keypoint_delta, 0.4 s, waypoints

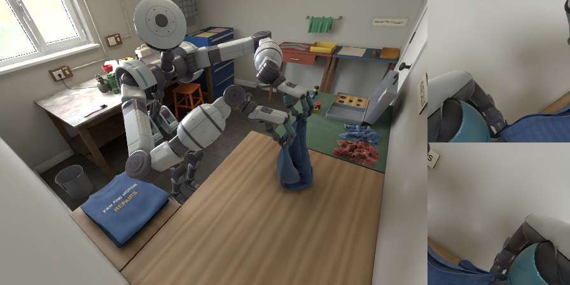R 230 506 604, 36 91 -22, 77 -42 -48, 2, tips 22 49 151, 30 71 153, 6 71 153. L 351 507 770, 30 91 -28, -67 41 62, 5, tips 22 -48 151, 30 -72 153, 6 -74 154. Base. Camera 797, -5 63 77, 100 8 0

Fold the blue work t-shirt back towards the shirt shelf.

R498502500505497498498501503t501507498i500494498m500499500 L499503502503497496497501501t501492497i500505498m500503499 B500500500
